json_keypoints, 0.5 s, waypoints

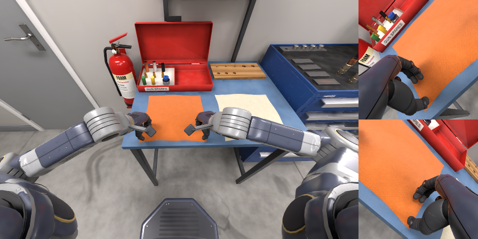R 406 -95 874, 0 0 -100, 98 20 0, 36, tips 15 21 124, 24 72 125, 6 73 125, -10 40 66, -22 39 60. L 402 142 875, 0 0 -100, -98 21 0, 36, tips 15 -21 124, 24 -72 125, 6 -72 125, -10 -41 66, -22 -39 60. Base. Head 0 52. Camera 108 0 1340, 61 0 -79, 0 -100 0
{"right": {"points": [405.8, -94.9, 994.1, 378.4, -100.6, 874.1, 433.3, -89.2, 874.2], "thumb": [15.0, 21.1, 124.5], "index": [23.6, 71.9, 125.3], "middle": [6.1, 72.6, 125.2], "ring": [-9.7, 40.1, 66.2], "little": [-21.6, 39.0, 59.9]}, "left": {"points": [402.0, 142.3, 994.9, 375.2, 148.2, 874.8, 429.7, 136.8, 875.0], "thumb": [15.0, -21.4, 124.4], "index": [23.6, -72.2, 125.5], "middle": [6.0, -71.9, 125.3], "ring": [-9.9, -40.6, 66.0], "little": [-21.6, -39.3, 59.7]}, "base": [0.0, 0.0, 0.000], "head": [-0.001, 0.907]}

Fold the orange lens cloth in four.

{"right": {"points": [406.5, -95.6, 984.7, 378.9, -101.3, 864.6, 434.0, -89.8, 864.7], "thumb": [14.9, 21.0, 124.5], "index": [23.6, 72.0, 125.3], "ring": [-9.8, 40.0, 66.6], "little": [-21.4, 39.7, 59.8]}, "left": {"points": [400.8, 141.7, 987.2, 374.2, 147.6, 867.1, 428.4, 136.1, 867.3], "thumb": [15.2, -21.7, 124.5], "index": [23.8, -72.8, 125.7], "middle": [6.0, -72.1, 125.3], "ring": [-10.0, -40.9, 66.1], "little": [-21.2, -38.7, 59.0]}, "base": [0.2, -0.2, 0.000]}
